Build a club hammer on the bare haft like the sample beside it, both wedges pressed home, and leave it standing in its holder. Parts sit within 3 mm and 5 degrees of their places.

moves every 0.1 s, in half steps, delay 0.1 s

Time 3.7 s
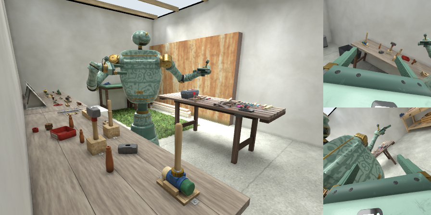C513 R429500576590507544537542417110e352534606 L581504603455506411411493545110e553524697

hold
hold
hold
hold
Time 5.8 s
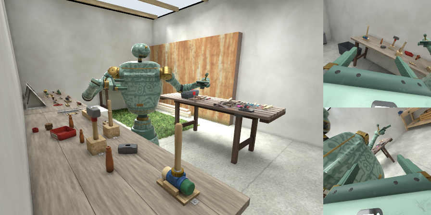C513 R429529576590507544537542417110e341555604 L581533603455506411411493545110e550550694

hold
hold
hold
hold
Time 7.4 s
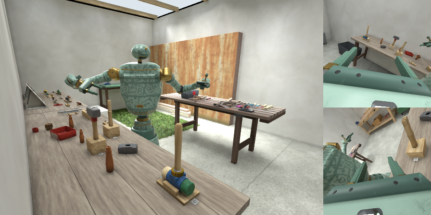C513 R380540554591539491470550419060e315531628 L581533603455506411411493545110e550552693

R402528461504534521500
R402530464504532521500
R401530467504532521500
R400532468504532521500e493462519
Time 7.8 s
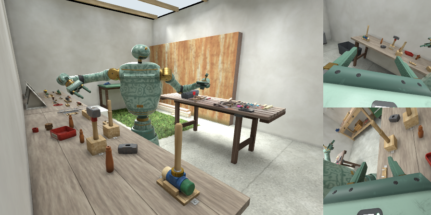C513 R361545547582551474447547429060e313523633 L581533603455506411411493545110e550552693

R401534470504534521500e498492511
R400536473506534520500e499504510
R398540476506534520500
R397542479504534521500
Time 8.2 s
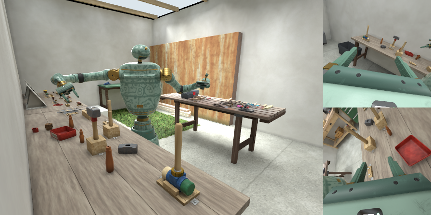C513 R339553541564564458425540447060e312519636 L581533603455506411411493545110e550552693

R400544483504532521500
R399546485504532521500
R400550490504534521500
R400554494504534521500
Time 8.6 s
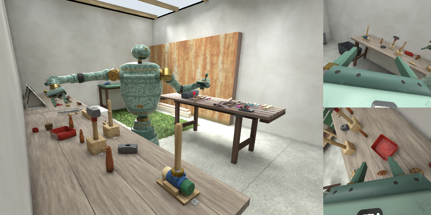C513 R315563538539575446408527471060e312519637 L581533603455506411411493545110e550552693

R401554496504534521500
R402554497506534520500
R402554497506534520500
R402554497504534521500
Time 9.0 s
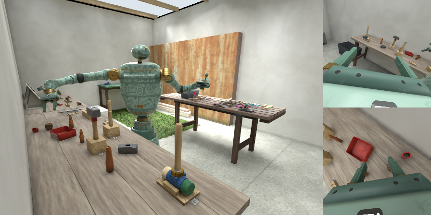C513 R296573538517580443401515492060e312519636 L581533603455506411411493545110e550552693

R407556497504534521500
R415556494503530519500
R443552487503518512500
R475546481
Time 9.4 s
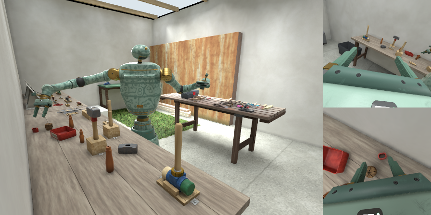C513 R276584537493583444401501514060e314528632 L581533603455506411411493545110e550552693

R496526483501502502500
R503510493
hold
hold
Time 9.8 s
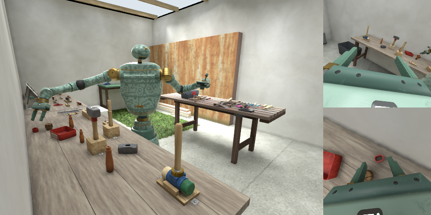C513 R275589535491583445401500516060e316534626 L581533603455506411411493545110e550552693

R497518488498498501500
R493536478498494501500
R494550473500494500500
R495554474
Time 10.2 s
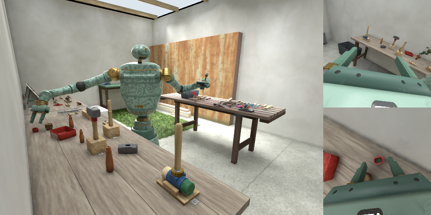C513 R274596531493583444401500513060e320538619 L581533603455506411411493545110e550552693

R497550478500498500500
R499540484
R500522493
R499506498
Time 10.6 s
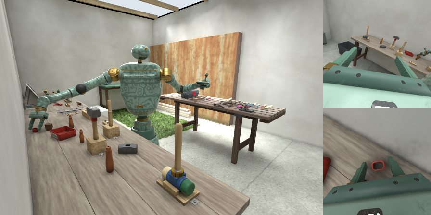C513 R273604528494583444401501512060e325541610 L581533603455506411411493545110e550552693

hold
R500500500
R500500500500500500460
R500500500500500500460
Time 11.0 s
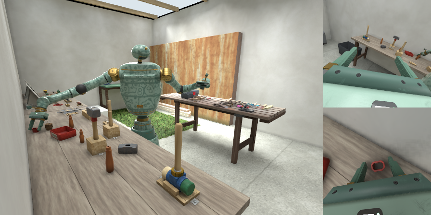C513 R273605528494583444401500512052e326541608 L581533603455506411411493545110e550552693

R500498500500500500460
R500498500500500500490
R500496500500500500490
R501478502500500500490
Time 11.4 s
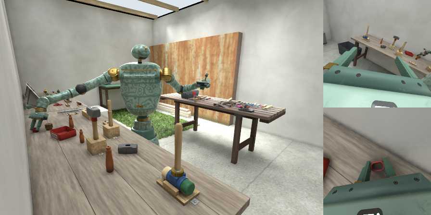C513 R273605528494583444401500512035e326541608 L581533603455506411411493545110e550552693

R506456501
R531440499500496500500
R561434498500492500500
R582434496500490500500e472476559
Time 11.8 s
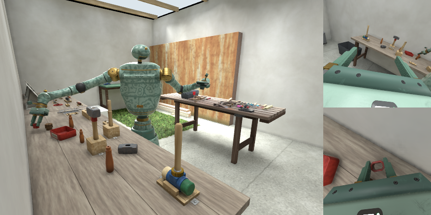C513 R280593527494583444400499509035e320537619 L581533603455506411411493545110e550552693

R590438498499488498500
R592440497501488497500
R592440494501488497500
R592438494499488498500
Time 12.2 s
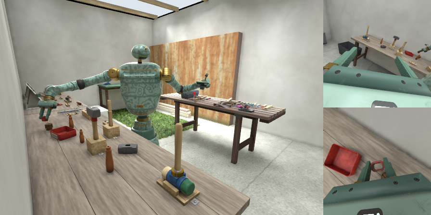C513 R297582526498583444400499502035e316533626 L581533603455506411411493545110e550552693

R590438495499488498500
R590438495501488497500
R590438495502488499500
R590438495500488500500
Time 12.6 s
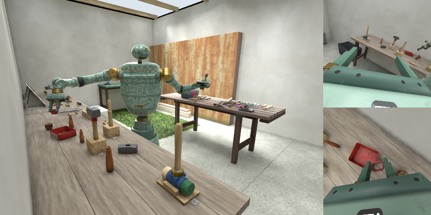C513 R316569525503583444400500494035e314527628 L581533603455506411411493545110e550552693

R590438495500488500500
R589438494499488498500
R589440494499488498500
R590440495500488500500
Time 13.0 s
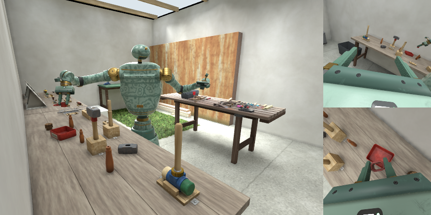C513 R336556524508583444401500486035e315526624 L581533603455506411411493545110e550552693

R589440496500488500500
R589440496500490500500
R584442497500490500500
R567454496500490500500
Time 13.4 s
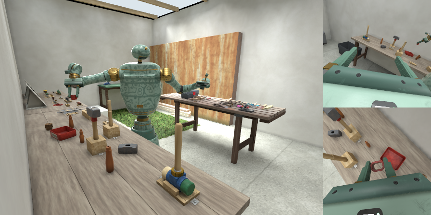C513 R357541522512583445403499477035e320526610 L581533603455506411411493545110e550552693

R545470496
R523484499
R506494501499498498500
hold
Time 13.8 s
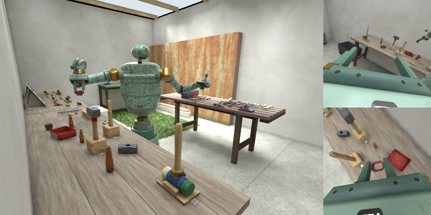C513 R363537522514583446403500474035e322526606 L581533603455506411411493545110e550552693

hold
hold
B504504496
B510511488
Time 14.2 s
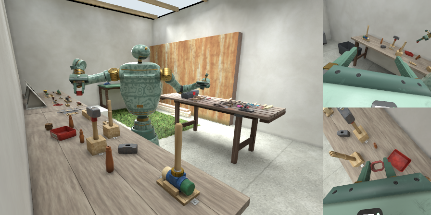C513 R363537522515582445403500474035e322526606 L581533602454506411411494545110e550552692

R503500498 B517518480
B522523474
B527528469
B530531465
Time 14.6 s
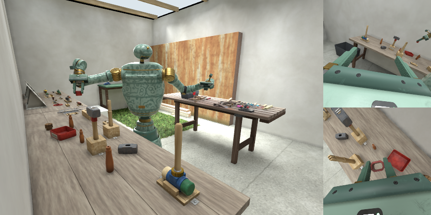C513 R363537520511583445402500480035e326526606 L585533586449506414414493551110e558552681

B532533463
B532533464
B530530467
B525526471
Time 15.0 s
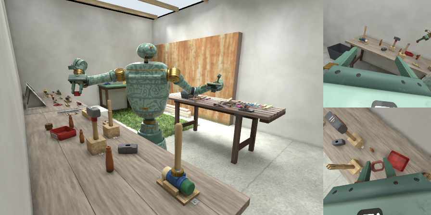C513 R362537516505583444400500491035e334526606 L590534558440506420420493560110e573552655

B520521477
B513514484
B507507492
B504506494
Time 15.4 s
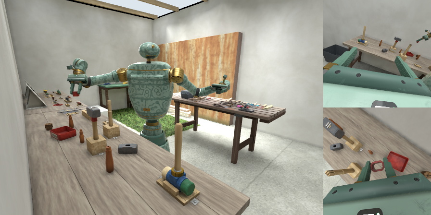C513 R361537513501583444400500497035e340526605 L591534541435506424424493565110e582552636

B508514487
B515525476
B523536466
R504500495503500501500 B528543460
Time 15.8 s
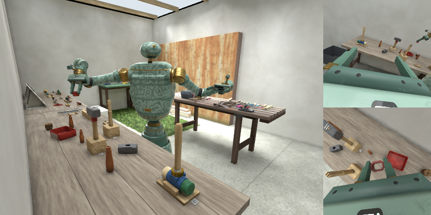C513 R361537514499582443400500502035e344526606 L592533530431506427427494568110e587552628

B529546456
B529546456
B527542460
B522534468
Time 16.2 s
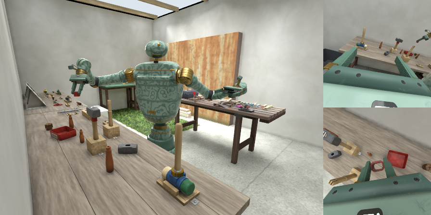C513 R363537512491583445401500517035e360526605 L595534494422506438438493578110e604552589

B515524477
B507512488
B503508493
B505516487
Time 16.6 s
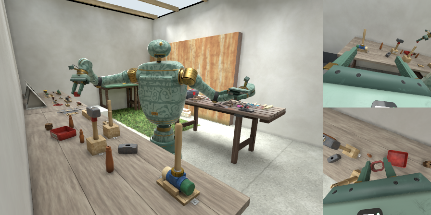C513 R363537512488583445402500521035e365526605 L594533483419506442442493581110e608552577

B509530476
B513543466
B517551459
R502498499 B518555455
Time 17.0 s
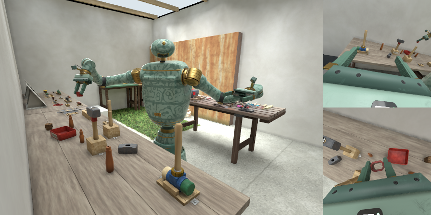C513 R368537512484583447404500529035e374526605 L595533466415506448448493585110e615552563

B517553457
B515547462
B512536470
B508523481
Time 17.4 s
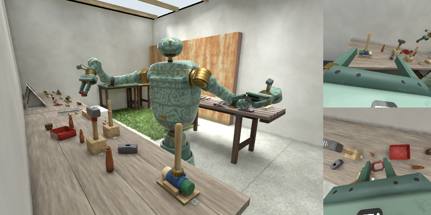C513 R375537512477583449409500541035e396526604 L594534436408506460460493591110e627552526

B503510492
B501508493
B501517487
B502530478
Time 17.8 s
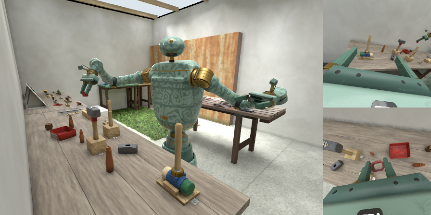C513 R376537514476583450410501544035e401526603 L592533431407506463463494593110e630552518

B503540471
B504546465
B504549462
B504549462
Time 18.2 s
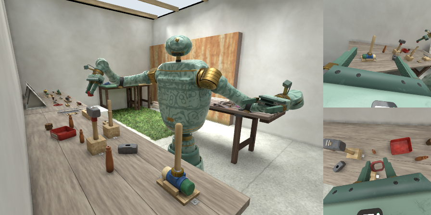C513 R384537515471583452414500552035e413526602 L593533413404506471471493595110e636552501

B504546465
B504540470
B503531477
B501519486
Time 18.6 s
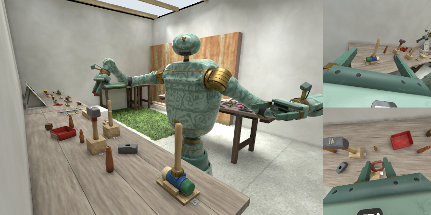C513 R394537515466583456420500561035e435526599 L591534392402506482481493598110e643552472

B500508494
B499507495
B497514489
B496524481
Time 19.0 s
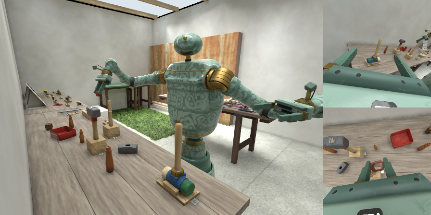C513 R396538517465583456422501563035e440526599 L590533389401506484484494598110e645552466

B495533475
B494540470
B494544466
B494545465
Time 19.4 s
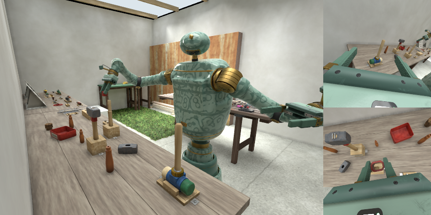C513 R407537518461583460428500569035e458526597 L589533374400506493492493599110e650552447

B494545466
B494541469
B495535473
B496528479
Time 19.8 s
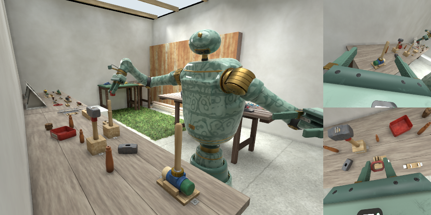C513 R418537519458583463434500575035e473526594 L587534360400506501501493600110e654552430

B497519485
B498509493
hold
hold
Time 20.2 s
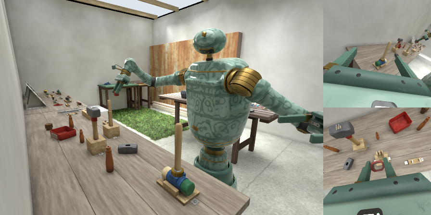C513 R423537519457583465437500577035e482526591 L586534354400506505505493600110e655552419

hold
hold
hold
hold
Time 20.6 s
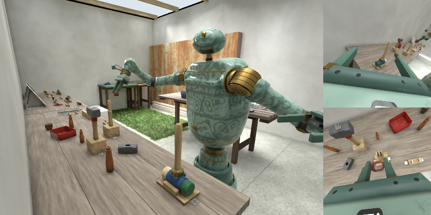C513 R423537519457583465437500577035e482526591 L586533354400506505504493600110e655552419

R486502493
R473504484
R461508478
R457512475
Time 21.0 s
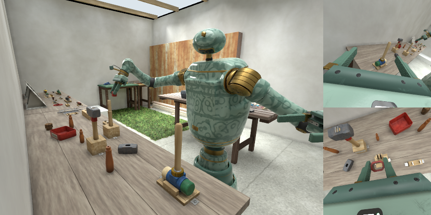C513 R418538516457583465437500577035e479526587 L586533354400506505504493600110e655552419

R465516480
R477518487
R489512495
hold
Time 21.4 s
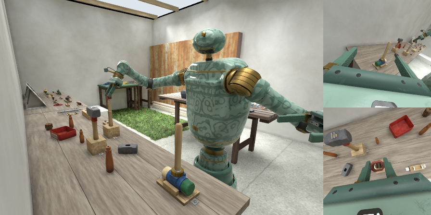C513 R412542513457583465437500577035e477528583 L586533354400506505504493600110e655552419

hold
R502498499500498500500
hold
R501502502
R499506503
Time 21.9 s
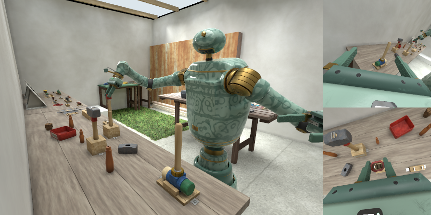C513 R412542513457583464436500577035e477528583 L586533354400506505504493600110e655552419

R499508503
R501510502
R501510502
R500510500
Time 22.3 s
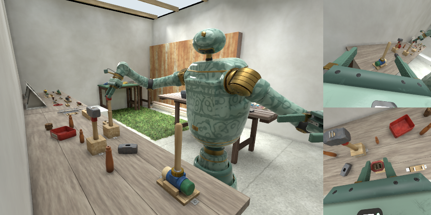C513 R412544514457583464436500577035e478529583 L586533354400506505504493600110e655552419

R500508500
R500504500
hold
hold
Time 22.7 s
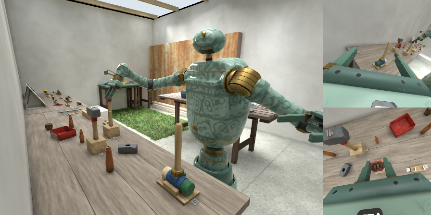C513 R412545514457583464436500577035e478530583 L586533354400506505504493600110e655552419

R501514502
R500532500
R500548500
R500556500
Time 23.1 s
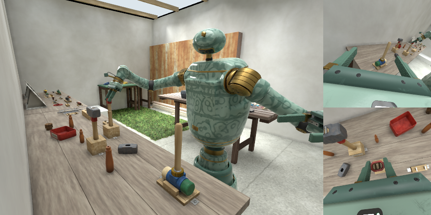C513 R412550514457583464436500577035e478531584 L586533354400506505504493600110e655552419

R501550502
R501540502
R500530500
R502520499
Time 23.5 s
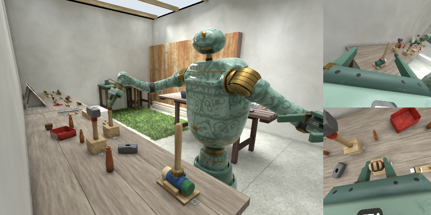C513 R412561514457583464436500577035e481537585 L586533354400506505504493600110e655552419

R502510499
hold
hold
hold
R500500500500500500500
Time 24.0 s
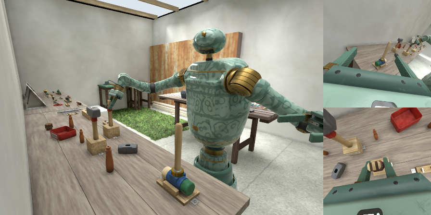C513 R412562513457583464436500577035e481537585 L586534354400506505504493600110e655552419

hold
hold
hold
R500500500500500500525
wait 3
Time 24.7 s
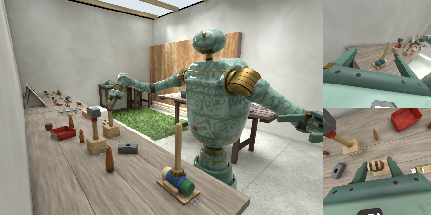C513 R412562513457583464436500577060e481537585 L586533354400506505504493600110e655552419

R506498506
R519496518
R539494530
R563492533500496500500
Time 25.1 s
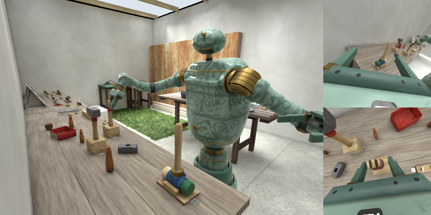C513 R414561515457583464436500577060e483537587 L586533354400506505504493600110e655552419

R581496525498488501500
R589508504494476502500
R587520479491468504500
R578528455491466504500
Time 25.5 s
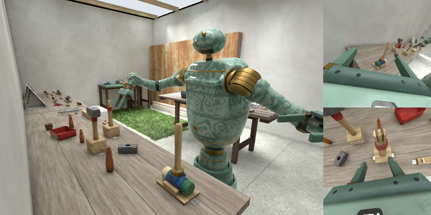C513 R430561519459581458429501571060e492533600 L586533354400506505505493600110e655552419

R567534439489466502500
R552536427489466502500
R539536421489466505540
R529536416489466505540
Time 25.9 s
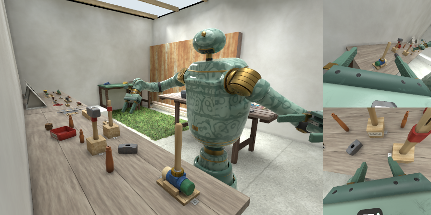C513 R445569505471576442412503548061e495540598 L586533354400506505504493600110e655552419

R522536414491466504535
R518534411491466504500
R516534412489466505500
R515534414489466505500
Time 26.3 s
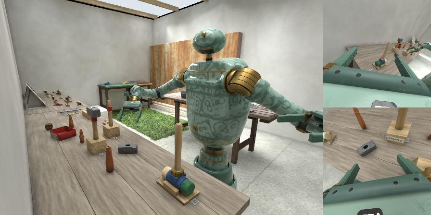C513 R449576488483571432404503527110e491549589 L586533354400506505504493600110e655552419

R513534415491468504500
R514538419491470504500
R511540430492476503500
R507536452497486502500
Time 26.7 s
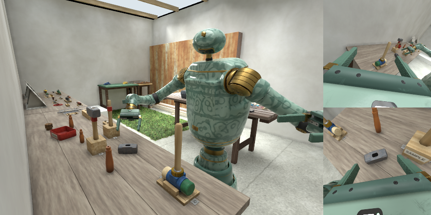C513 R453585467501565424400501500110e486558571 L586533354400506505504493600110e655552419

R502528474498496501500
R499514491
R500504500
hold
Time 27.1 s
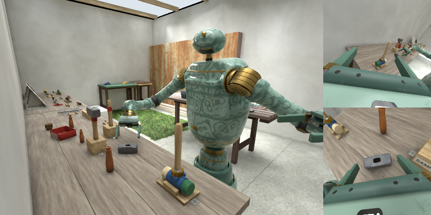C513 R453590462503564423400500496110e486560567 L586533354400506505504493600110e655552419

hold
R502508489
R505516475
R506526462
